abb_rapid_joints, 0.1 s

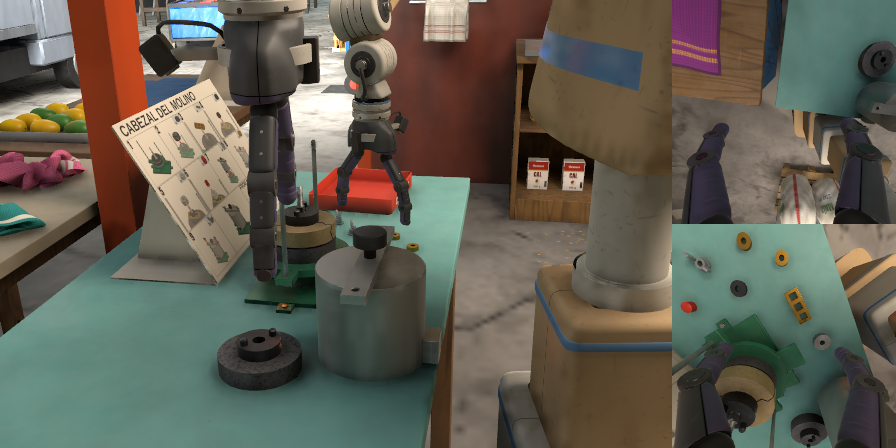R joints 86 42 -114 113 -66 -13 21, 317 -284 115, 0 0 -100, -74 67 0, 121, tips 0 -69 146, 0 69 147. L joints 121 44 -115 101 -84 21 -126, 392 339 329, 0 0 -100, 0 -100 0, 126, tips 0 75 146, 0 -74 147. Torso joints 600. Base. Camera 323 855 522, 4 -93 -36, -100 -4 -3
T_ROB_R: MoveAbsJ [86.2,42.1,-114.3,113.1,-65.6,-13.3,21.1], vmax, fine, tool0;
T_ROB_R: g_MoveTo 121.0;
T_ROB_R: Set_thumb [0.0,-69.0,145.9];
T_ROB_R: Set_index [0.0,68.6,146.5];
T_ROB_L: MoveAbsJ [121.3,43.5,-114.6,100.9,-83.5,21.1,-126.1], vmax, fine, tool0;
T_ROB_L: g_MoveTo 126.1;
T_ROB_L: Set_thumb [0.0,74.6,146.0];
T_ROB_L: Set_index [0.0,-74.0,146.6];
Set_torso [600.3];
Set_base [0.0,0.0,0.0];

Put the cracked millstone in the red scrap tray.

T_ROB_R: MoveAbsJ [87.8,38.2,-108.6,104.7,-70.7,-7.0,45.6], vmax, fine, tool0;
T_ROB_R: g_MoveTo 120.5;
T_ROB_R: Set_thumb [0.0,-68.6,145.8];
T_ROB_R: Set_index [0.0,68.7,146.5];
T_ROB_L: MoveAbsJ [121.4,43.6,-114.5,101.0,-83.5,21.1,-126.1], vmax, fine, tool0;
